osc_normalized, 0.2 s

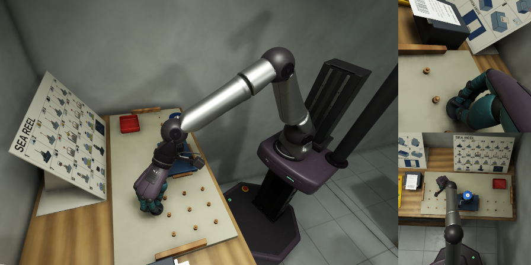R 666 -83 904, 0 0 -100, 93 37 0, 3, tips 15 36 124, 25 54 126, 6 55 126, -10 40 62, -21 39 56. Base. Camera 809 232 1484, -52 -57 -64, -79 61 9

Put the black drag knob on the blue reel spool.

[-0.007, -0.005, 0.124, 0.000, 0.000, 0.000, 1.00, 0.000, 0.000, 0.000, 0.000, 0.000, 0.000, 0.000, 0.000, 0.000, 0.000, -0.001, -0.010, 0.002, 0.000, -0.010, 0.000, 0.000, 0.000]
